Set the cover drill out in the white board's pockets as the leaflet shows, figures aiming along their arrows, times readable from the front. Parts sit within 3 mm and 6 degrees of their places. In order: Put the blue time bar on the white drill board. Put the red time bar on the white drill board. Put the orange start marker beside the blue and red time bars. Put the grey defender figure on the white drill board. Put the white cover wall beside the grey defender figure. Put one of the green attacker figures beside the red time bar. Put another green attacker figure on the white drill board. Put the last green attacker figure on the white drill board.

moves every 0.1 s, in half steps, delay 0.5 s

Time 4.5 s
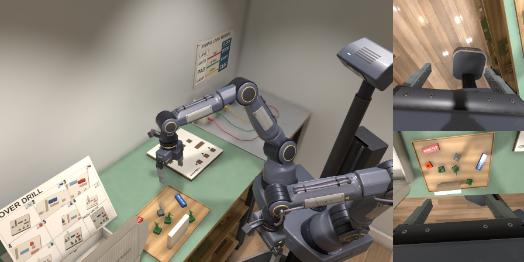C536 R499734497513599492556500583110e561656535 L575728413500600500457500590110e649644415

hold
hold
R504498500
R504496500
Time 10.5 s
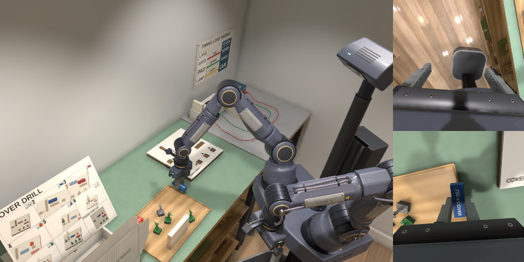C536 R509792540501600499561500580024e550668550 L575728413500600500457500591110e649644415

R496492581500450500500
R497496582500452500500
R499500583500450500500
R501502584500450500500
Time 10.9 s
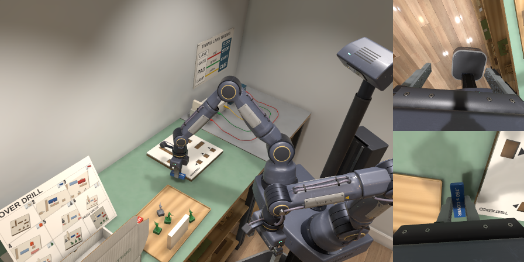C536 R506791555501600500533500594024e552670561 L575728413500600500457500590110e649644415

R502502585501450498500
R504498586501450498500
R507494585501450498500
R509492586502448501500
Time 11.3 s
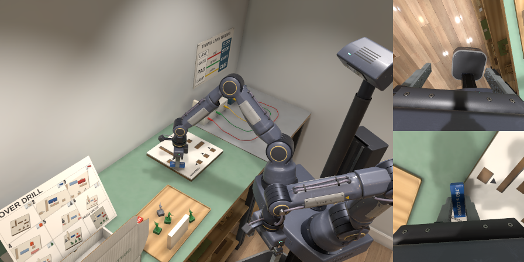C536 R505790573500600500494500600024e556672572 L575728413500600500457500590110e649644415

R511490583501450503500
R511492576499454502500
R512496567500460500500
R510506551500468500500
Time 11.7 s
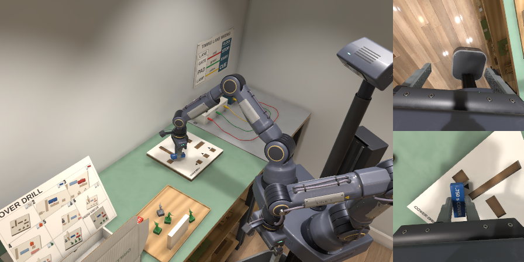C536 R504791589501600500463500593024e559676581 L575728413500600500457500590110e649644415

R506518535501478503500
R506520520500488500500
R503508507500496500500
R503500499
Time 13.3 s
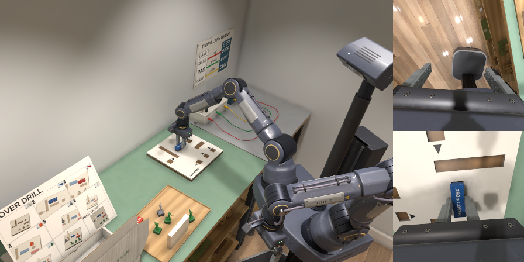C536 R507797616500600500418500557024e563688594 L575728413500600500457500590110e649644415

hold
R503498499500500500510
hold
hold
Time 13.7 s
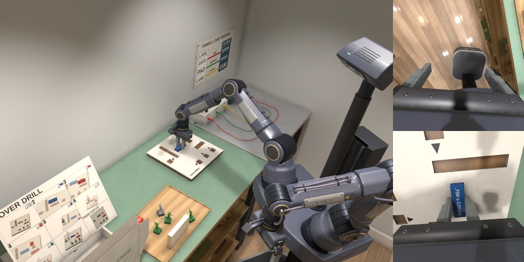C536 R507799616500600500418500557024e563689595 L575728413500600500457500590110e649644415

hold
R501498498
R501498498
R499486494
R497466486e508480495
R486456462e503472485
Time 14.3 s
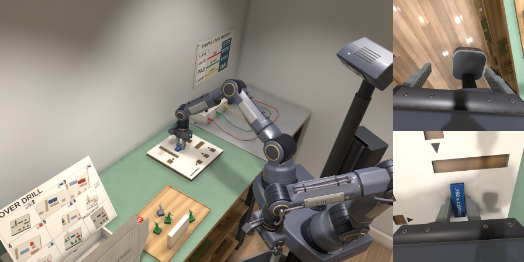C536 R507800616500600500418500557034e563690595 L575728413500600500457500590110e649644415

R472460432500498500500e490472472
R462476407500494500500
R457488394500494500500
R456498391500494500500
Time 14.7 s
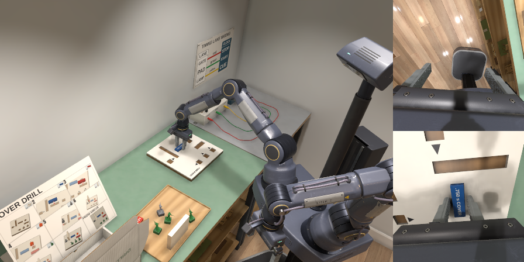C536 R507798616500600500418500557034e562689595 L575728413500600500457500590110e649644415

R456502388500494500500
R458500392500494500500
R457494386499494502500
R457486386499494502500
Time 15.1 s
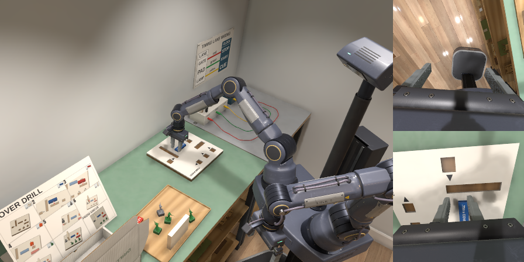C536 R500792601500600500417500555034e561684590 L575728413500600500457500590110e649644415

R458484387499494502500
R460482389499494502500
R457484386499494502500
R458488387500494500500
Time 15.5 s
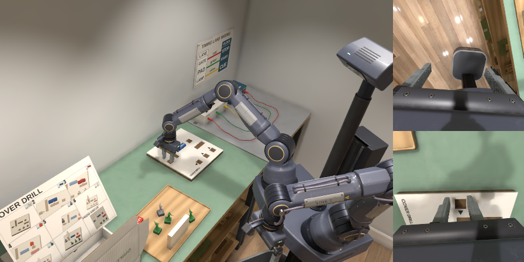C536 R492792581501600500415500552034e553684580 L575728413500600500457500590110e649644415

R457492386500494500500
R461494387500494500500
R466494387500494500500
R469490382500494500500e470538428
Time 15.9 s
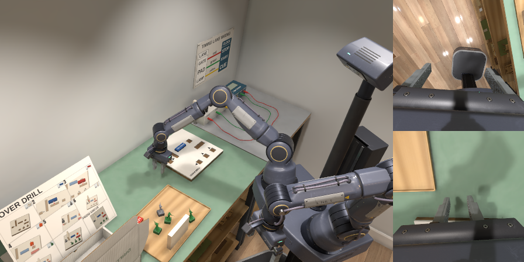C536 R483789557500600500412500548034e545684569 L575728413500600500457500590110e649644415

R474486378502496501500e475536424
R482484384502496501500
R487480380500496500500
R492484390500496500500
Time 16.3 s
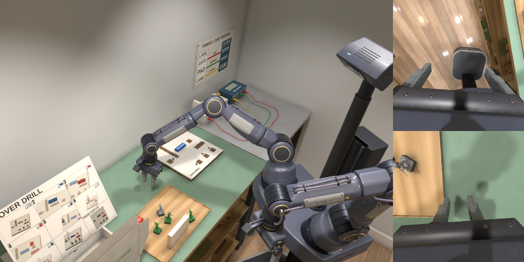C536 R473788531500600500410500544034e538689556 L575728413500600500457500590110e649644415

R497492405499496502500
R499504431
R501516453
R502518475
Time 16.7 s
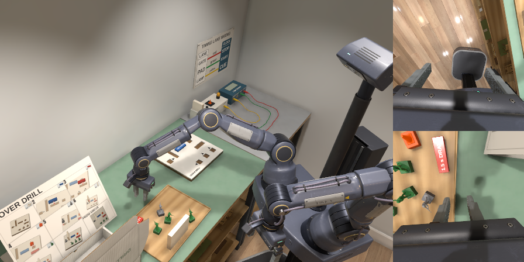C536 R467785506500600501409500541034e533696540 L575728413500600500457500590110e649644415

hold
R500500500
hold
hold
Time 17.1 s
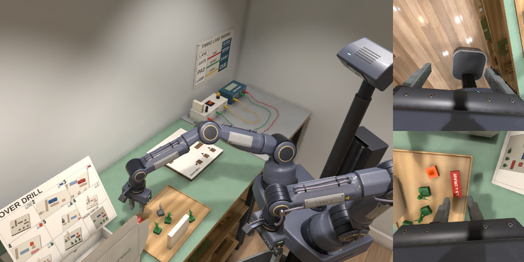C536 R466785488500600500408500539034e532701526 L575728413500600500457500590110e649644415

R503518499500498500500
R503540499
R502556501
R500558500
R502552501
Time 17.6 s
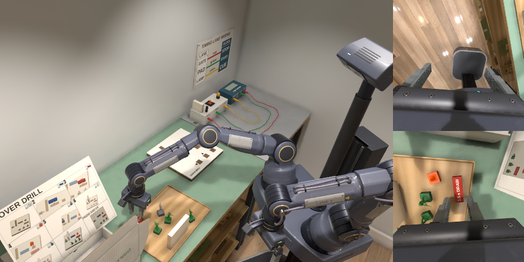C536 R466787486500600500408500539034e531704523 L575728413500600500457500590110e649644415

R503536502
R502516501
hold
hold
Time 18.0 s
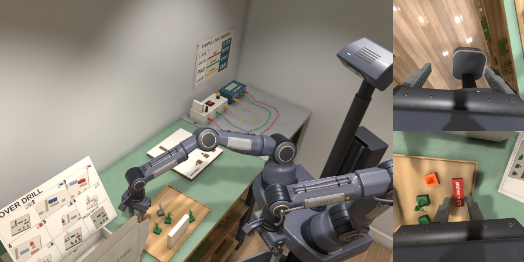C536 R466792486500600500408500538034e531709522 L575728413500600500457500590110e649644415

hold
hold
hold
R503498502
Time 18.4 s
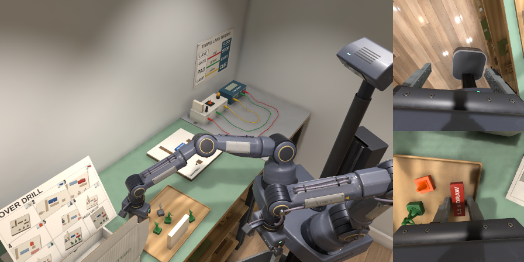C536 R466802486500600500408500538034e530714521 L575728413500600500457500590110e649644415

hold
hold
hold
R503498499500500500466
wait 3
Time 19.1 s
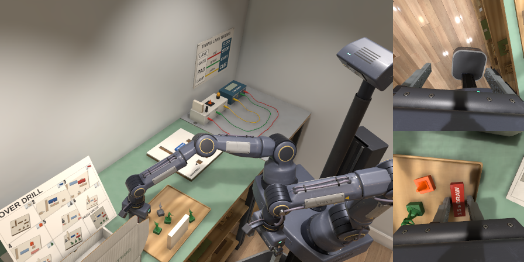C536 R466802486500600500408500538034e530714522 L575728413500600500457500590110e649644415

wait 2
R502486508500504500500
R503464518500510500500
R506454547500524500500
R510462580500544500500
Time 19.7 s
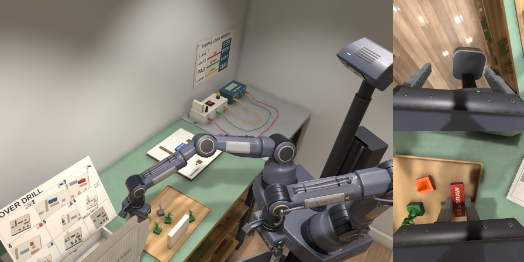C536 R466802486500600500408500538024e530714521 L575728413500600500457500590110e649644415

R513480606501560498500
R516494615501566498500
R523500619501570498500
R528502616500570500500
R532500616500572500500e519466570
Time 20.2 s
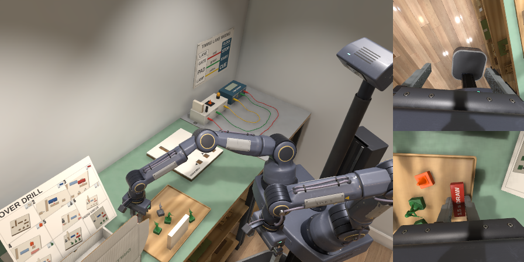C536 R466797490500600500411500546024e530708525 L575728412500600500457500590110e649644415

R538496615500572500500
R544492612498570499500
R549488608500570500500
R554486604500570500500
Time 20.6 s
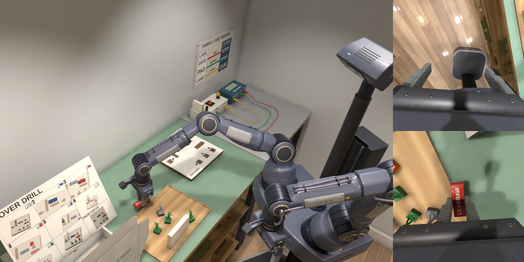C536 R469795513501600501441500580024e532698540 L575728413500600500457500590110e649644415

R557486603500572500500
R558488602500570500500
R561490601500570500500
R561492597500570500500
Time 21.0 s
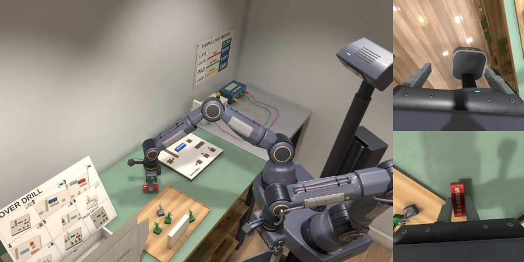C536 R477795537501600500488500599024e537689553 L575728413500600500457500590110e649644415

R563494598501572498500
R564496596501572498500
R563496595500570500500
R565496594502572501500
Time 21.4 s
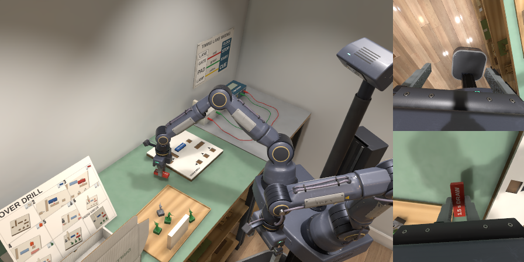C536 R488792559501600499539500592024e545680563 L575728413500600500457500590110e649644415

R565496592502570501500
R566494593500570500500
R568490594500572500500
R567486591500572500500e528492530
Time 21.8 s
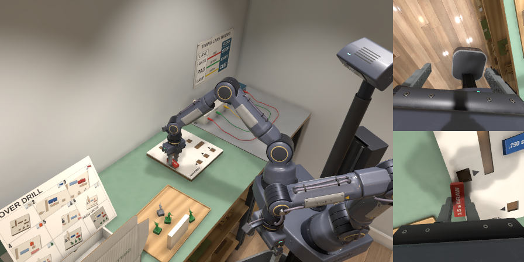C536 R500791579501600499579500561024e552675569 L575728413500600500457500590110e649644415

R567486588501570498500e528494530
R563490583501566498500e521500526
R558496573502558501500
R545504555502544501500
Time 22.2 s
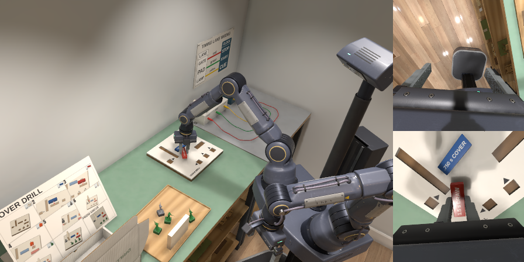C536 R512791596500600500598500521024e558672575 L575728413500600500457500590110e649644415

R531516537500530500500
R519520519500516500500
hold
R504500500502502501500
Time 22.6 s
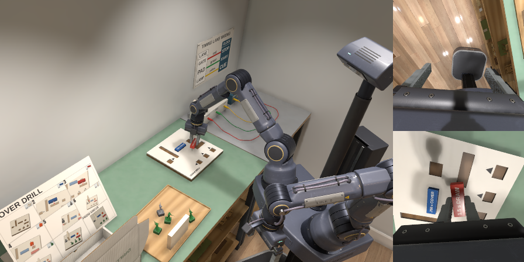C536 R525789615500600500595499470024e563671581 L575728413500600500457500590110e649644415

hold
R501498498500500500500
R501504498
R502512497
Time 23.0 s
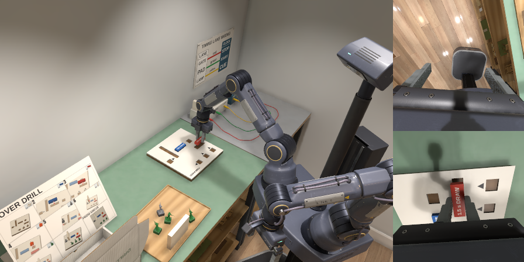C536 R534792626500600500582500443024e564674584 L575728413500600500457500590110e649644415

R502520497
R502522497
R503518499
R503514499
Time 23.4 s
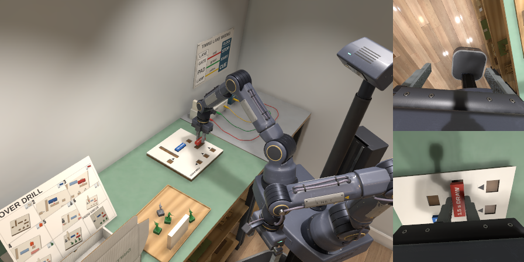C536 R534792626500600500582500442024e564674584 L575728413500600500457500590110e649644415

R503510499
R501508498
R503504499
hold
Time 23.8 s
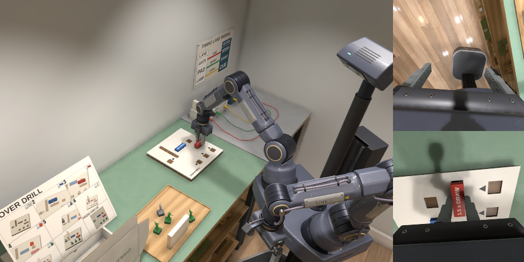C536 R534796626500600500582500442024e562677585 L575728413500600500457500590110e649644415

hold
R501498498500500500520
hold
hold
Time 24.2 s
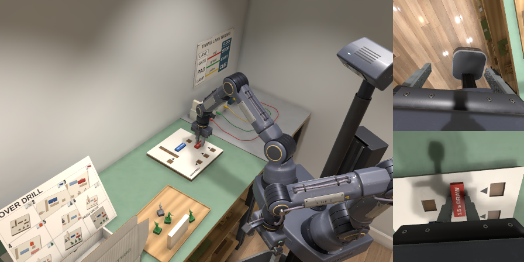C536 R534799626500600500582500442024e562678586 L575728413500600500457500590110e649644415

hold
hold
hold
R500486496500496500500
R494464487500490500500
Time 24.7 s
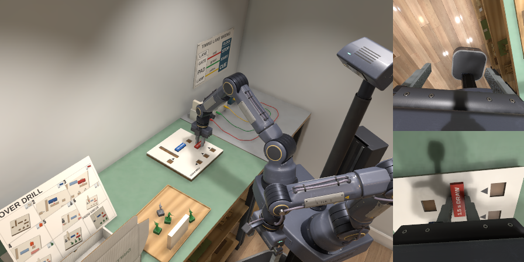C536 R534799626500600500582500442029e562679586 L575728413500600500457500590110e649644415

R479452465500474500500
R465458437500452500500
R453472415500436500500
R448484407500430500500
R448492407500430500500
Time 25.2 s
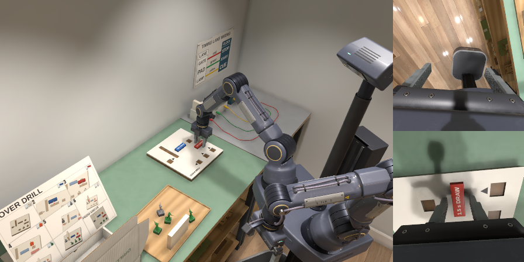C536 R534799625500600500582500443044e562678586 L575728413500600500457500590110e649644415

R447496404500428500500
R449496405500430500500
R449494403500430500500
R450490401500430500500
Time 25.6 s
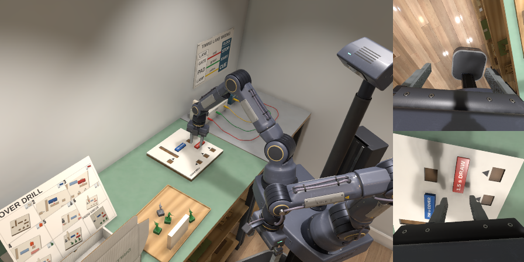C536 R527791614500600500596500471044e562671580 L575728413500600500457500590110e649644415

R453486403500432500500
R453484403497432501500e485504479
R454484401498432499500e482508479
R454484401500432500500
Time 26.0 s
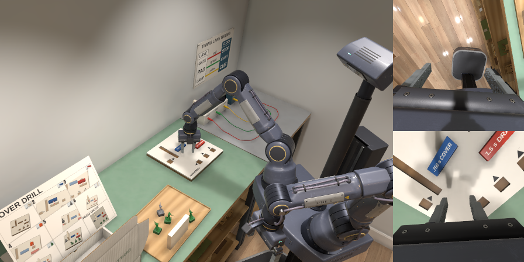C536 R515790595500600500598500521044e559669573 L575728413500600500457500590110e649644415

R453486399500430500500
R455488397498430499500
R454490394498430499500
R455494393500430500500
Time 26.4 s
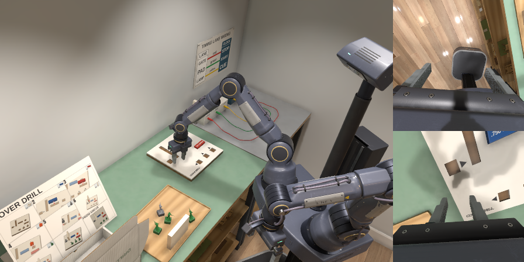C536 R506788576500600500579500561044e555669567 L575728413500600500457500590110e649644415

R458498392500430500500
R459498390500430500500
R462498390499432502500
R469498390499432502500
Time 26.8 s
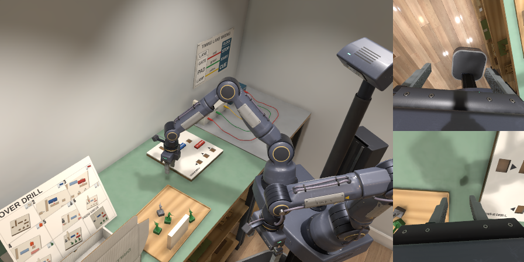C536 R495785553501600500534500594044e550672561 L575728413500600500457500590110e649644415

R472496389499432502500
R475494387499432502500
R480492383499432502500
R487492380499432502500
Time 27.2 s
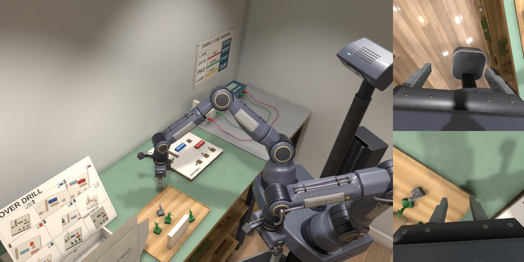C536 R485784531502600500483500599044e543678552 L575728413500600500457500590110e649644415

R493492386499434502500
R496496392499438502500
R499502406499446502500
R501510429500460500500
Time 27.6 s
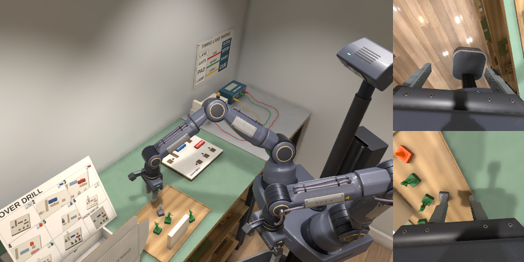C536 R479784507501600500439500579044e537686541 L575728413500600500457500590110e649644415

R501520453500474500500
R500520474499486502500
R501510491499494502500
hold
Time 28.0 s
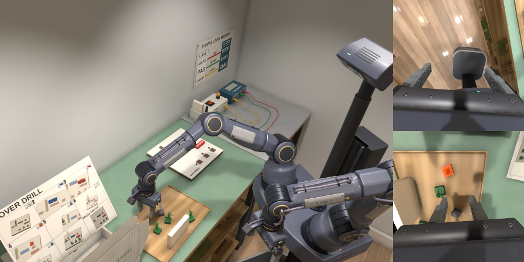C536 R476783483500600500409500541044e534694527 L575728413500600500457500590110e649644415

hold
hold
R502518501500502500500
R502540501
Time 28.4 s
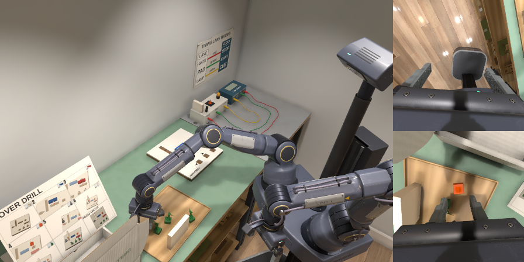C536 R476786472500600500402500521044e533701518 L575728412500600500457500590110e649644415

R502556501500502500500
R502558501499502502500e491542499
R502552501
R502536501
